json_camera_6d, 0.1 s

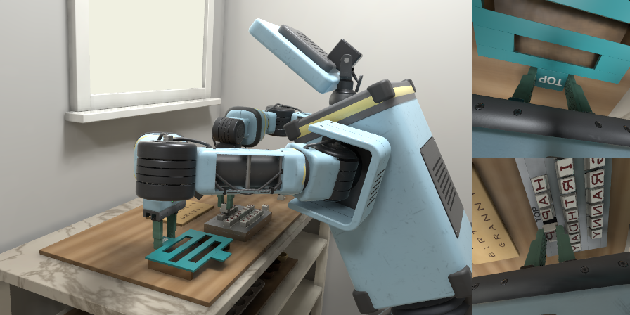R -31 129 1230, -5 97 22, 90 14 -40, 17. L -174 202 1058, -5 97 22, -43 18 -89, 43. Base. Camera 471, 5 -98 -21
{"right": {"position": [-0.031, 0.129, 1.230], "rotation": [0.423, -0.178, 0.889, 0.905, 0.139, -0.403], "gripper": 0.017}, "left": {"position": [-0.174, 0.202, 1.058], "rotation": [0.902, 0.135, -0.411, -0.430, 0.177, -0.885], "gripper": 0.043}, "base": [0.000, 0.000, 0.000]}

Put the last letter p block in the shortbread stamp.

{"right": {"position": [-0.032, 0.141, 1.235], "rotation": [0.419, -0.180, 0.890, 0.906, 0.136, -0.400], "gripper": 0.012}, "left": {"position": [-0.174, 0.202, 1.058], "rotation": [0.902, 0.134, -0.410, -0.429, 0.177, -0.886], "gripper": 0.033}, "base": [0.000, 0.000, 0.000]}
